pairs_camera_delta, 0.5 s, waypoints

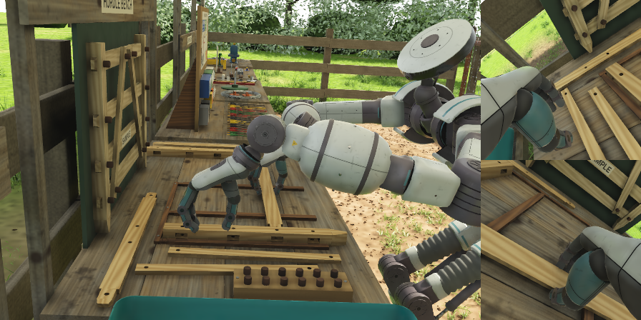R 93 100 1611, -7 96 28, -100 -6 -4, 39, tips 22 27 153, 30 86 155, 6 87 154. L -69 144 1082, -5 96 29, 100 4 4, 51, tips 21 -22 153, 30 -94 154, 6 -94 154. Base. Camera 588, 5 -96 -29

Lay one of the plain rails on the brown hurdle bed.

R: position x=+0 y=+2 z=-7 rotation rx=+0.1 ry=-0.1 rz=+0.5 grip=-15 thumb thumb_x=+2 thumb_y=+19 thumb_z=-4 index index_x=+0 index_y=-12 index_z=-3 middle middle_x=+0 middle_y=-6 middle_z=-2 | L: position x=+0 y=+0 z=+0 grip=+1 thumb thumb_x=+0 thumb_y=+0 thumb_z=+0 index index_x=+0 index_y=+0 index_z=+0 middle middle_x=+0 middle_y=+1 middle_z=+0 | base forward=+0 left=+0 turn_left=+0.0
